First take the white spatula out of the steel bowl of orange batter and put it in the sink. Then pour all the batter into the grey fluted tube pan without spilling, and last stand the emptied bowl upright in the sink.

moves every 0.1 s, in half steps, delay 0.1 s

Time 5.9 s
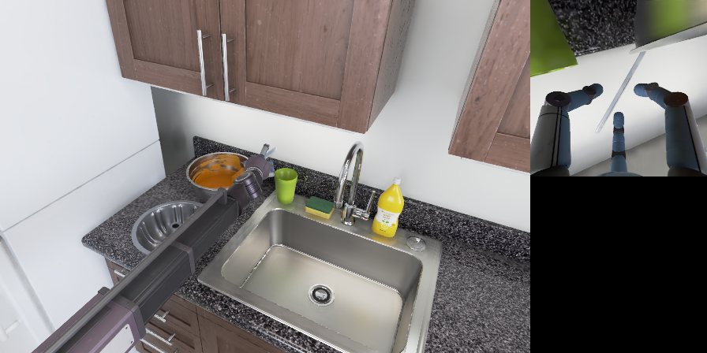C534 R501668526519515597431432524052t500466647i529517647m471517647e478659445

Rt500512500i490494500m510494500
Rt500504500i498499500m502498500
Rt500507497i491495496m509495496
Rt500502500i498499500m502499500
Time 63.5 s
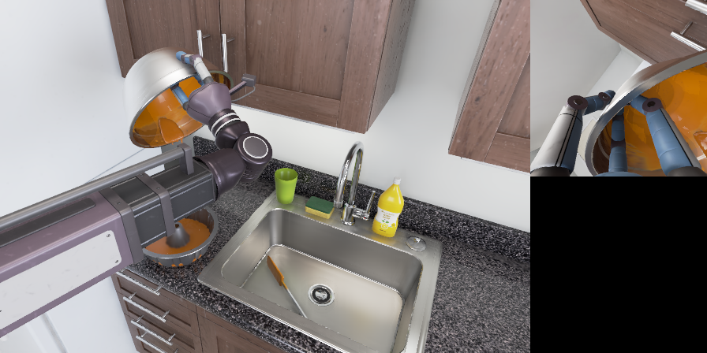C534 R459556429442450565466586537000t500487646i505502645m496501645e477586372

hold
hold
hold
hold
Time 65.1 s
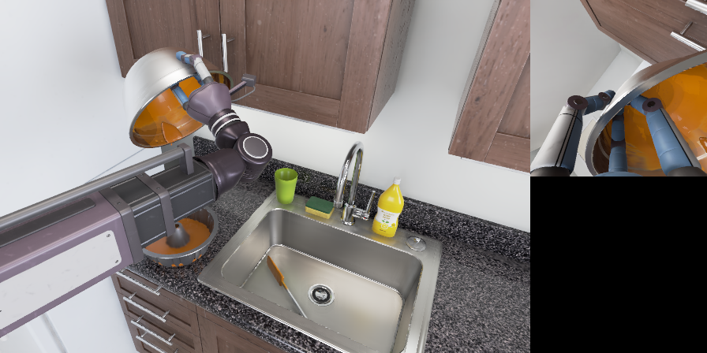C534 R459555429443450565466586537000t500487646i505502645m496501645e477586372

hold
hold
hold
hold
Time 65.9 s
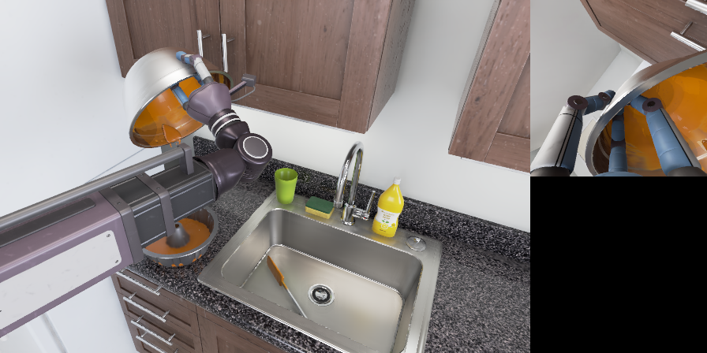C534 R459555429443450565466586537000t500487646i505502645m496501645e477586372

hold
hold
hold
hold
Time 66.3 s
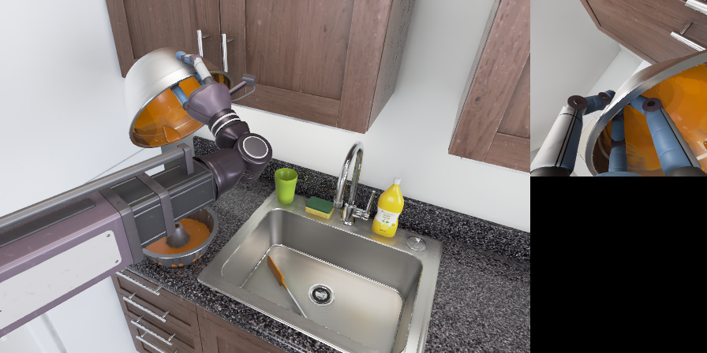C534 R459555429443450565466586537000t500487646i505502645m496501645e477586372

hold
hold
hold
hold
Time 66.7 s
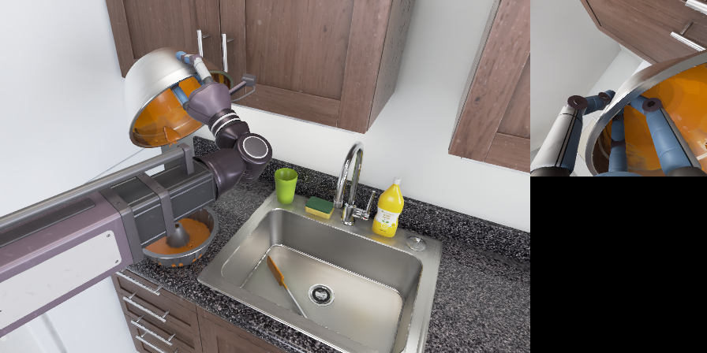C534 R459555429443450565466586537000t500487646i505502645m496501645e477586372

hold
hold
hold
hold
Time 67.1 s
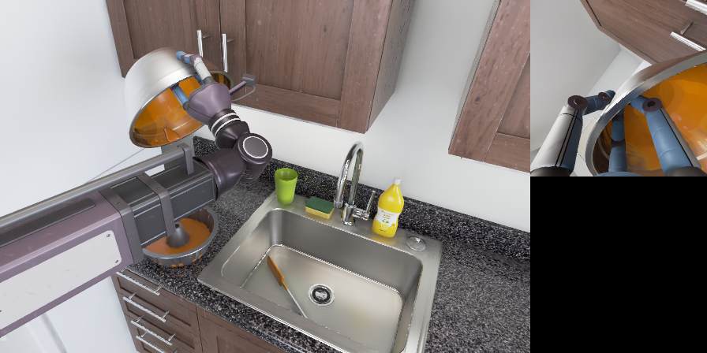C534 R459555429443450565466586537000t500487646i505502645m496501645e477586372

hold
hold
hold
hold
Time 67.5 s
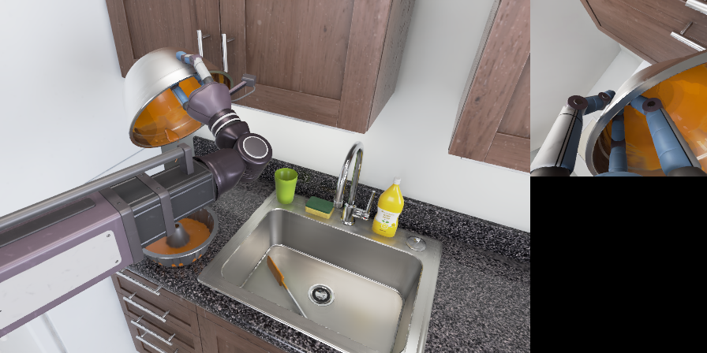C534 R459555429443450565466586537000t500487646i505502645m496501645e477586372

hold
hold
hold
hold
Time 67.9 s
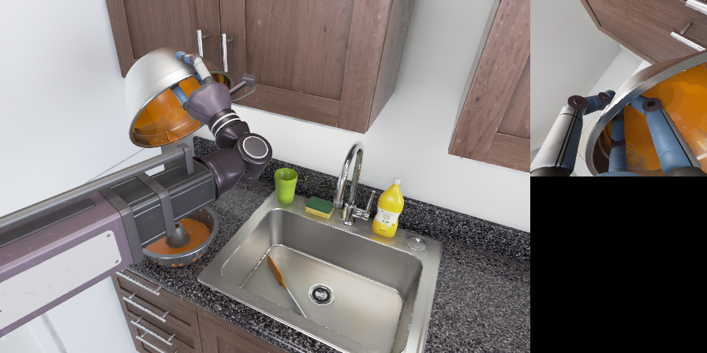C534 R459555429443450565466586537000t500487646i505502645m496501645e477586372

hold
hold
hold
hold
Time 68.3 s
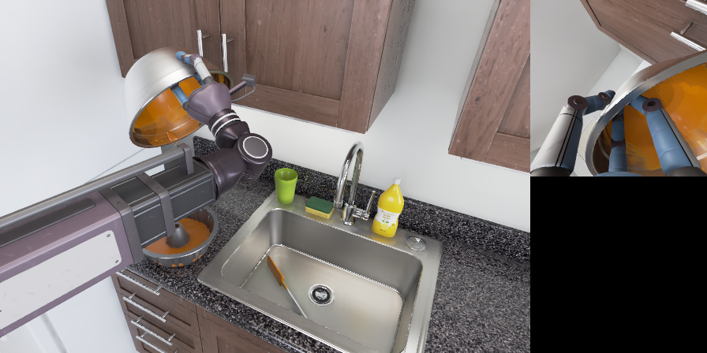C534 R459555429443450565466586537000t500487646i505502645m496501645e477586372

hold
hold
hold
hold
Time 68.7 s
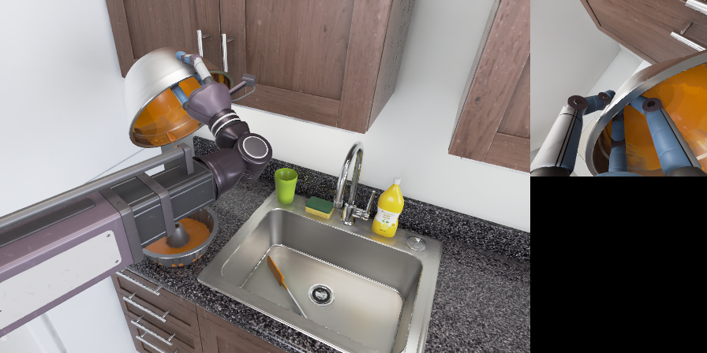C534 R459555429443450565466586537000t500487646i505502645m496501645e477586372

hold
hold
hold
hold
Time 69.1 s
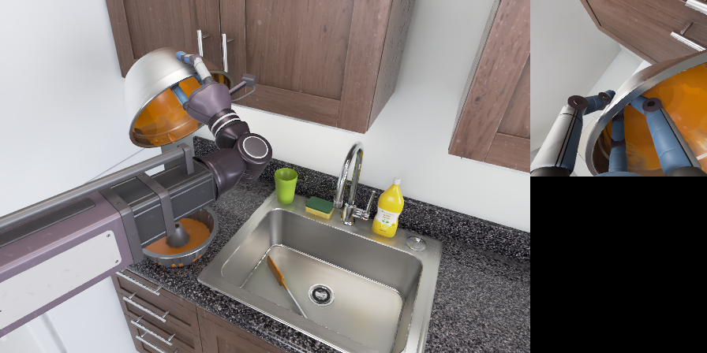C534 R459555429443450565466586537000t500487646i505502645m496501645e477586372

hold
hold
hold
hold
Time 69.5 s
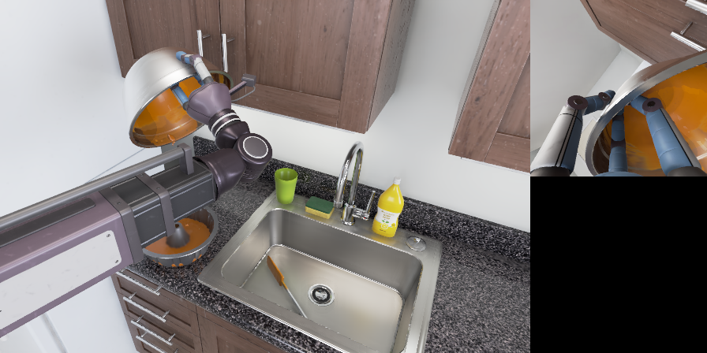C534 R459555429443450565466586537000t500487646i505502645m496501645e477586372

hold
hold
hold
hold
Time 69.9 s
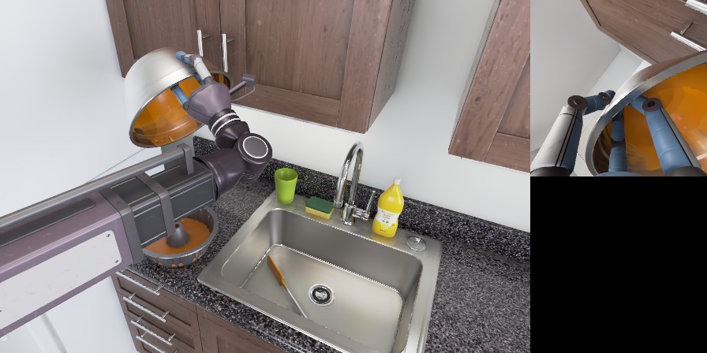C534 R459555429443450565466586537000t500487646i505502645m496501645e477586372

hold
hold
hold
hold
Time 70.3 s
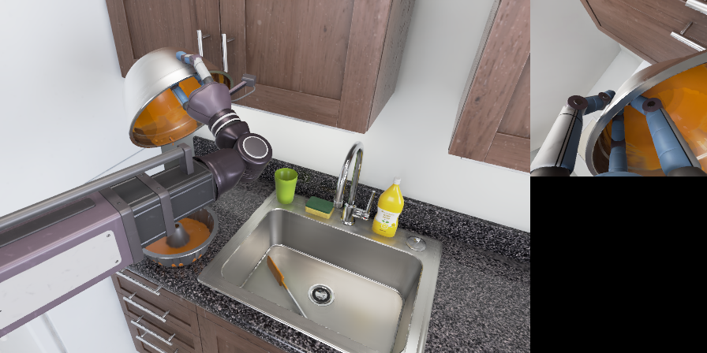C534 R459555429443450565466586537000t500487646i505502645m496501645e477586372

hold
hold
hold
hold
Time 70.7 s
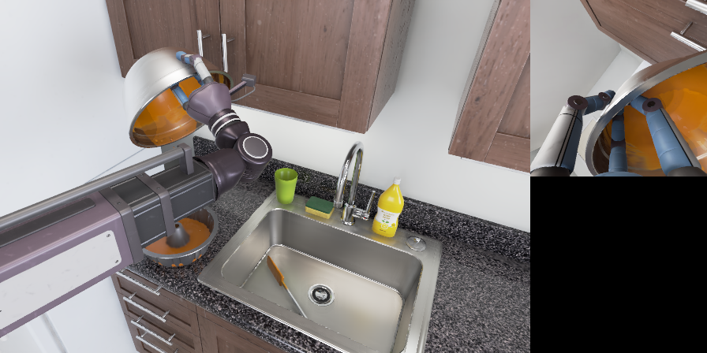C534 R459555429443450565466586537000t500487646i505502645m496501645e477586372

hold
hold
hold
hold
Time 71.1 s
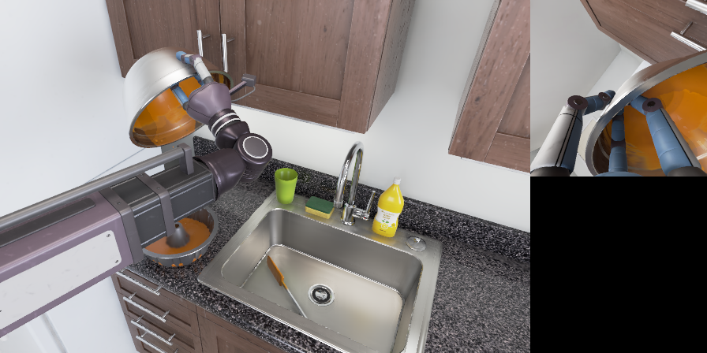C534 R459555429443450565466586537000t500487646i505502645m496501645e477586372

hold
hold
hold
hold
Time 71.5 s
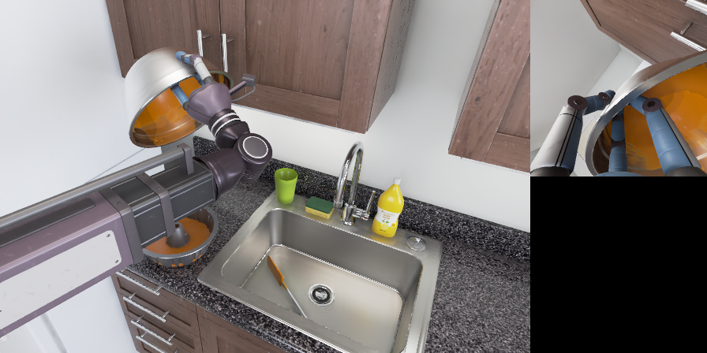C534 R459555429443450565466586537000t500487646i505502645m496501645e477586372

hold
hold
hold
hold
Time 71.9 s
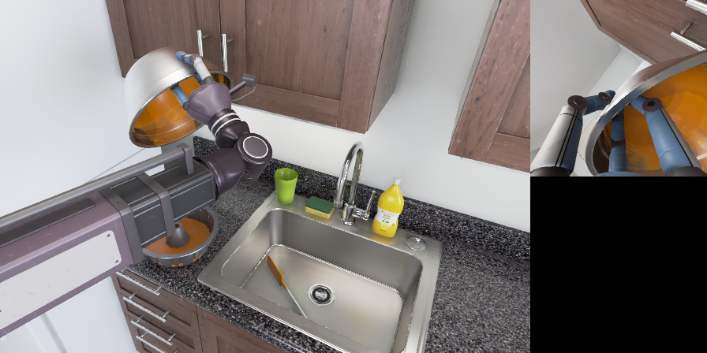C534 R459555429443450565466586537000t500487646i505502645m496501645e477586372

hold
hold
R498500502500500500500
R497504505498500498500
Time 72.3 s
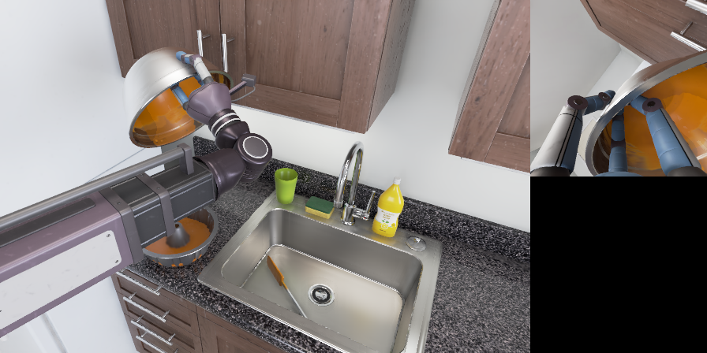C534 R459555429443450565466586537000t500487646i505502645m496501645e477586372

R491514509495500495500
R486526514488500490500
R479544523482500485500
R470560533477500479500
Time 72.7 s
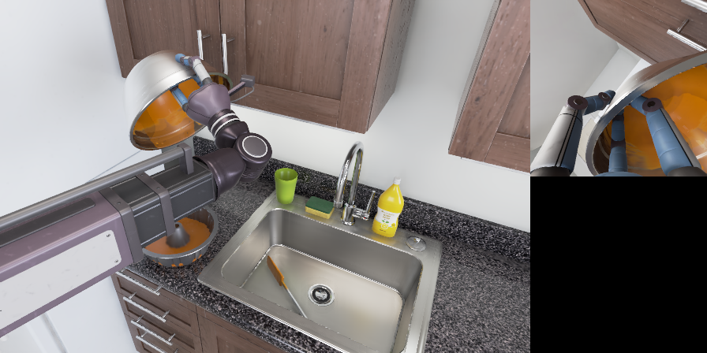C534 R458558430441454566470589534000t500488646i505502645m496501645e477586372

R462576542470500474500
R455588551467500470500
R450596556463500467500
R448602560463500467500
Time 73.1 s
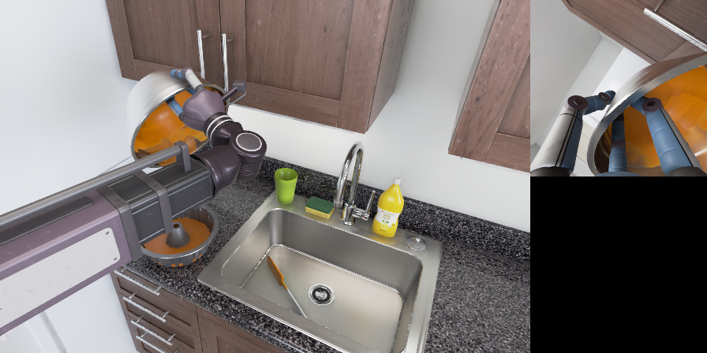C534 R452570437436474572482597519000t500488646i505502645m496501645e474586375

R445604563463500465500
R445606563463500465500
R445606563461500465500
R445606563461500467500
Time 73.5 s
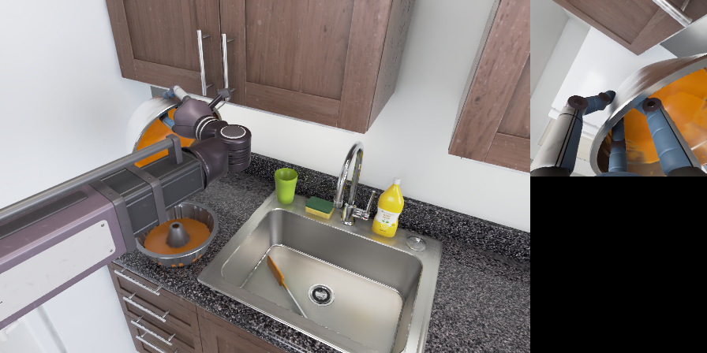C534 R445585445433497574498600502000t500488646i505502645m496501645e470586380

R444604561461500467500
R446602560463500465500
R446602560463500465500
R448600558463500465500
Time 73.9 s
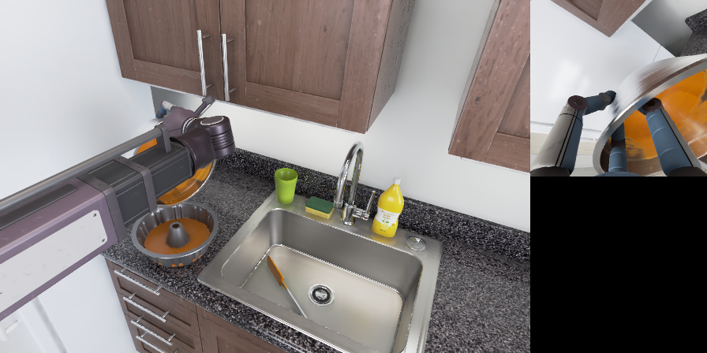C534 R436601455435524572516597481000t500488646i505502645m496501645e462586390

R448596558461500465500
R448592558461500465500
R450590558461500465500
R450584556463500465500
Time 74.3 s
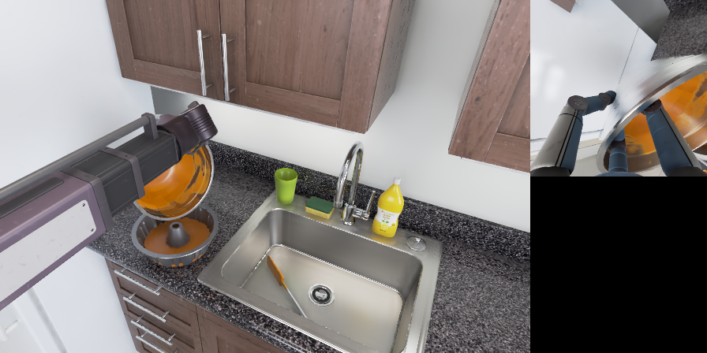C534 R427619465443553563535585461000t500488646i505502645m496501645e450586406

R455580553463500465500
R465572548463500465500
R485566537465498467500
R507556523467496470500
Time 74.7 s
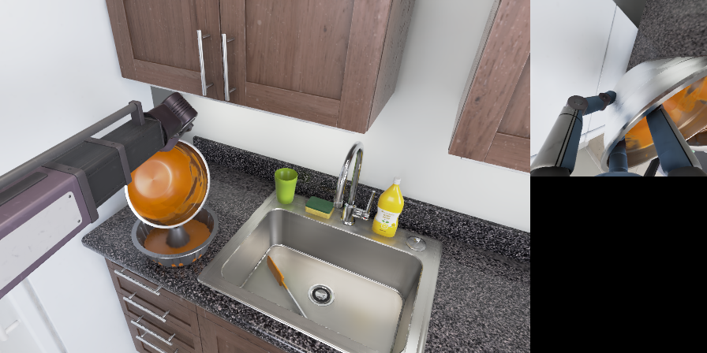C534 R421630472453571552548570447000t500489645i505502645m496501645e442586416

R541548504472494472500
R571540488474490476500
R601532473476488477500
R620528464479486479500
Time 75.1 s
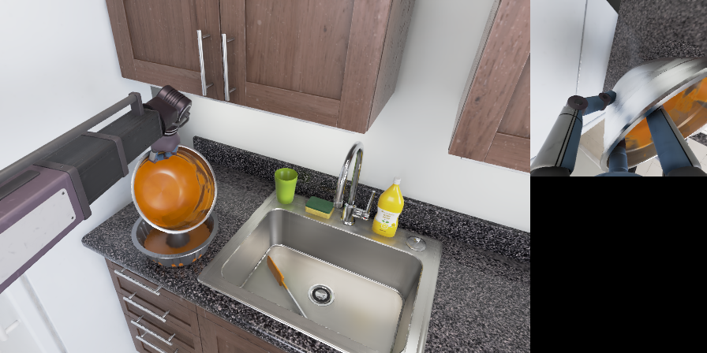C534 R427639473464586537560551439000t500489645i505502645m496501645e442586427

R633524458481486481500
R637522456481486481500
R641520455481486481500
R641520455483484478500
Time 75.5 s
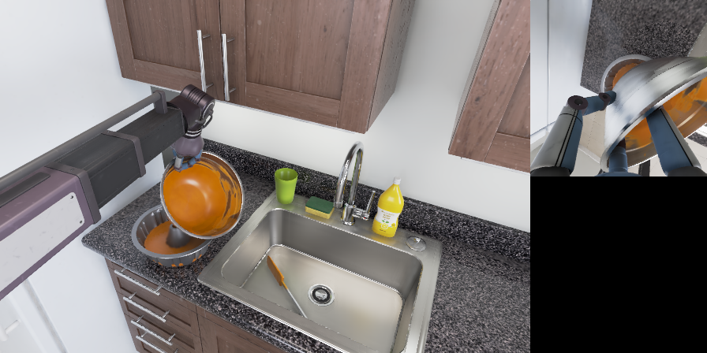C534 R444643468470592527568540439000t500489645i505502645m496501645e453586428

R641518457483484478500
R640516459483486478500
R634512462485488480500
R624510466485488482500
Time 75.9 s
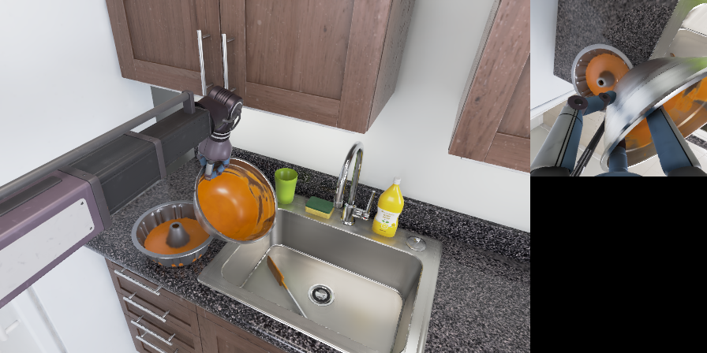C534 R468646461479597516577526442000t500488645i505502645m496501645e471586429

R605508470487490484500
R586506477490492485500
R558504485492494489500
R537502491
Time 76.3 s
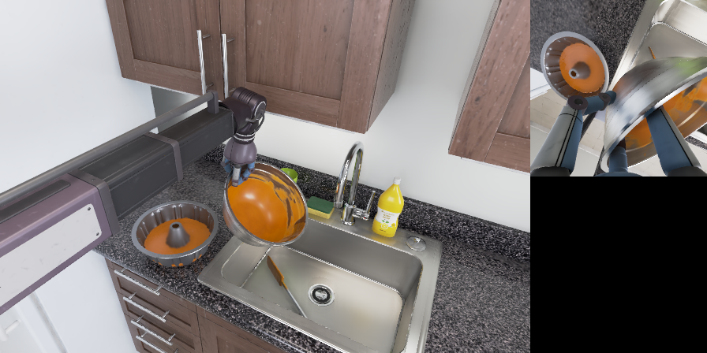C534 R485647456486599510582517445000t500488645i505502645m496501645e481586429

hold
R508500497497498496500
R502500498497500496500
R500500500497500496500
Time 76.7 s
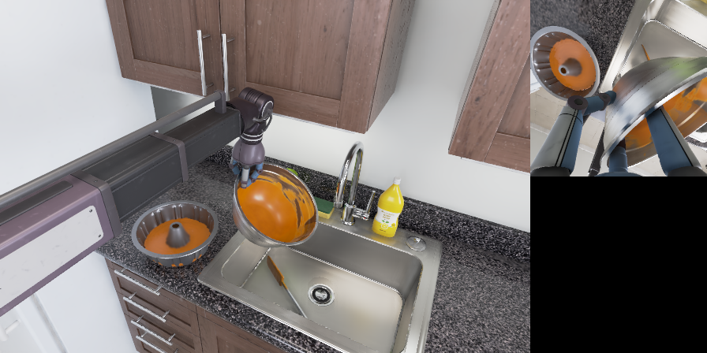C534 R488647455488599508583515446000t500488645i505502645m496501645e483586429

R500500500
hold
hold
hold
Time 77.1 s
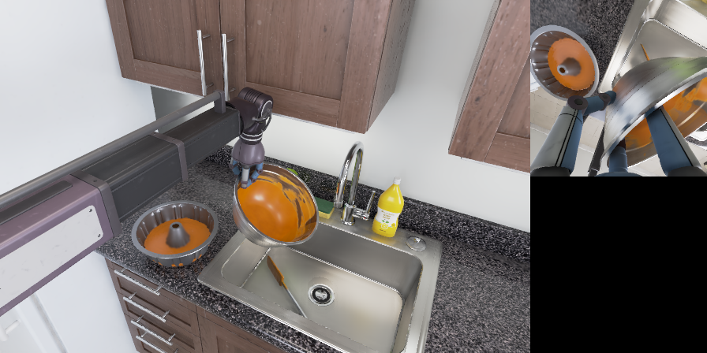C534 R488647455489599507583514446000t500488645i505502645m496501645e482586429

R500502500
R500512500e500514500
R500526500e500528500
R500542500e498542500
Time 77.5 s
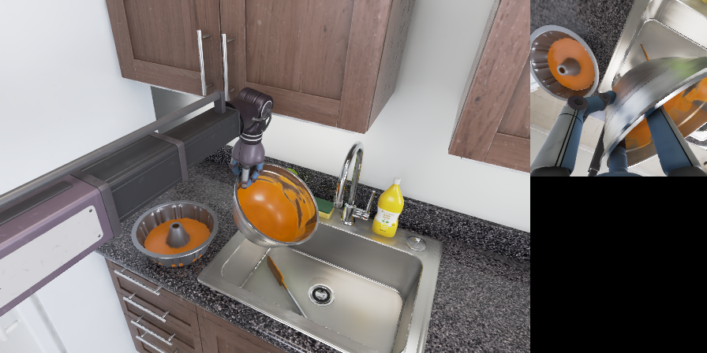C534 R488647455489599507583514446000t500488645i505502645m496501645e482586429

R500556498e498552502
R500570498e496560503
R500572498e496562503
R500574500e496564503
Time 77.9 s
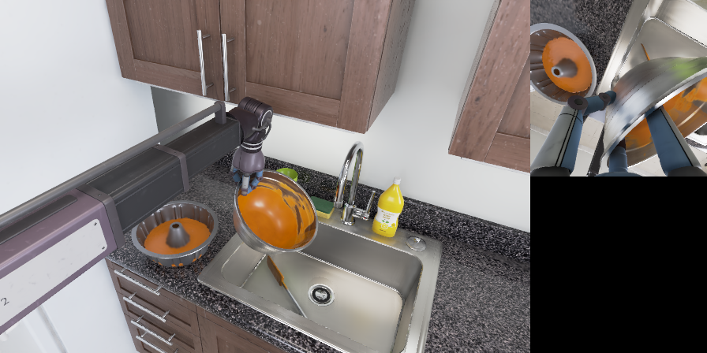C534 R488655455489599507583513446000t500488645i505502645m496501645e482594429

R500576500e496564503
R500574500e498564502
R500576500e498564502
R500574500e498564502
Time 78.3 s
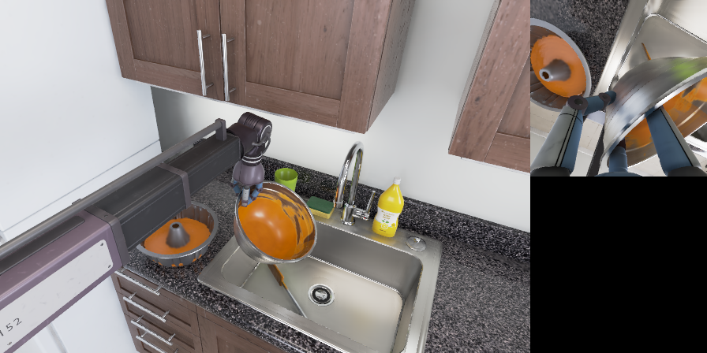C534 R488665455489599507583513446000t500488645i505502645m496501645e482604429

R500574500e498564502
R500574500e498564502
R500574500e498564502
R500576500e498564502
